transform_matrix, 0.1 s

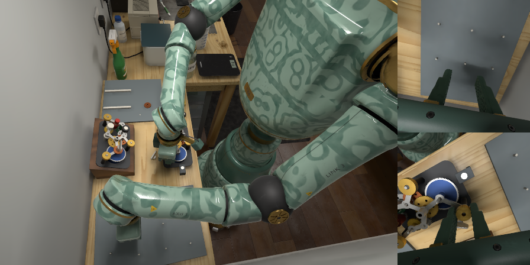R 394 76 74, 0 1 -100, 31 95 1, 23. L 516 260 99, 0 0 -100, 8 100 0, 40. Base. Camera 449 394 731, -22 -50 -84, -97 23 12
right matrix: -0.952 0.306 0.004 0.394 0.307 0.952 0.009 0.076 -0.001 0.010 -1.000 0.074; gripper: 0.023
left matrix: -0.997 0.076 0.005 0.516 0.076 0.997 0.002 0.260 -0.005 0.002 -1.000 0.099; gripper: 0.040
base: 0.000 0.000 0.000

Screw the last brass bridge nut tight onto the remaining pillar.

right matrix: -0.805 0.593 0.007 0.395 0.593 0.805 0.007 0.074 -0.001 0.010 -1.000 0.075; gripper: 0.013
left matrix: -0.997 0.076 0.004 0.516 0.076 0.997 0.003 0.260 -0.004 0.003 -1.000 0.099
